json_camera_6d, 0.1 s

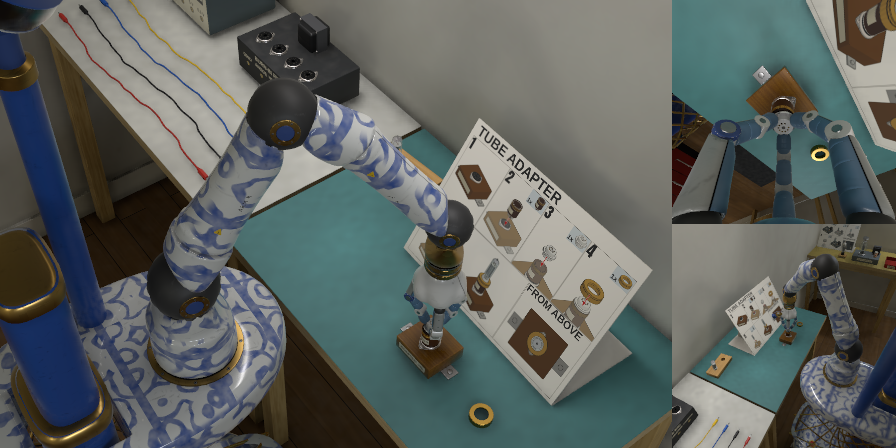R 167 166 1637, -1 66 75, 84 41 -35, 18, tips 0 -16 146, 14 8 146, -15 9 146. Base. Camera 1423, 0 -66 -75
{"arm": {"position": [0.167, 0.166, 1.637], "rotation": [0.539, -0.629, 0.560, 0.842, 0.412, -0.348], "gripper": 0.018, "thumb": [0.000, -0.016, 0.146], "index": [0.014, 0.008, 0.146], "middle": [-0.015, 0.009, 0.146]}, "base": [0.000, 0.000, 0.000]}

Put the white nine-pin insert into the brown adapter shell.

{"arm": {"position": [0.167, 0.170, 1.641], "rotation": [0.539, -0.629, 0.560, 0.842, 0.412, -0.348], "gripper": 0.003, "thumb": [0.000, -0.004, 0.140], "index": [0.001, -0.002, 0.138], "middle": [-0.002, -0.002, 0.138]}, "base": [0.000, 0.000, 0.000]}
